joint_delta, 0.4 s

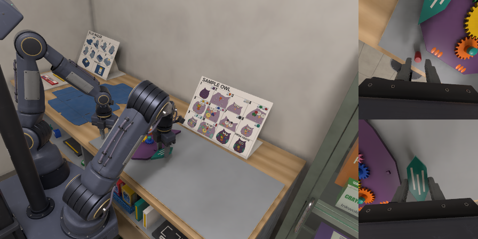R joints -11 33 6 100 -27 57 43, 459 -119 81, 0 0 -100, -16 -99 0, 42. L joints -44 21 -31 124 -13 43 55, 345 143 74, 0 0 -100, 50 -86 0, 29. Torso joints 508. Base. Camera -141 -694 799, 65 53 -55, 67 -74 7

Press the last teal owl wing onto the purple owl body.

R457593532422480509438490 B500500500
